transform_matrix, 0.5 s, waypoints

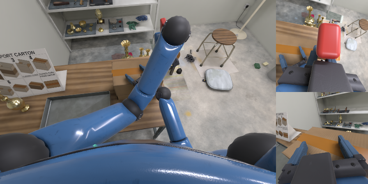R 535 20 224, 75 64 -19, 65 -76 0, 94. L 552 -114 413, 67 -4 -74, 7 -99 11, 26. Base. Head 0 62. Camera 92 0 806, 47 0 -88, 0 -100 0
right matrix: 0.142 0.648 0.748 0.535 0.121 -0.761 0.637 0.020 0.982 0.000 -0.186 0.224; gripper: 0.094
left matrix: 0.742 0.067 0.667 0.552 0.123 -0.992 -0.037 -0.114 0.659 0.109 -0.744 0.413; gripper: 0.026
base: 0.000 0.000 0.000
head: -0.001 1.081

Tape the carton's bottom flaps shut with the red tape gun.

right matrix: 0.166 0.658 0.735 0.536 0.150 -0.753 0.640 0.021 0.975 0.004 -0.224 0.212
left matrix: 0.626 0.014 0.779 0.562 -0.041 -0.998 0.050 -0.054 0.778 -0.064 -0.625 0.443; gripper: 0.000
base: 0.000 0.000 -0.001
